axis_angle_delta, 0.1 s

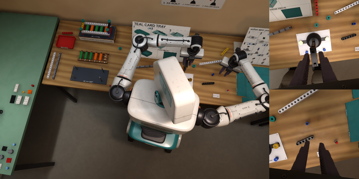R 470 -359 179, 0 0 -100, -24 -97 0, 26. L 417 -88 306, 1 0 -100, 15 -99 1, 26. Base. Camera -209 29 1524, 28 12 -95, 28 -96 -4

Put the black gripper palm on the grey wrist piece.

right position: 0.0 -0.1 -0.1; gripper: 2.9
left position: 0.0 0.0 0.1
base: 0.0 0.0 0.0
